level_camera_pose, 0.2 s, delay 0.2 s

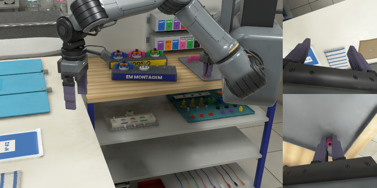R 380 748 1898, 0 100 0, 79 0 -61, 15. L -180 464 972, 0 100 0, -17 0 -99, 94. Base. Camera 770, 1 42 91, 100 -2 0
R595687724500600500579500439015 L455616493500600500483500401094 B500500500

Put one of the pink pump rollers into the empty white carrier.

R590673724500600500578500437011
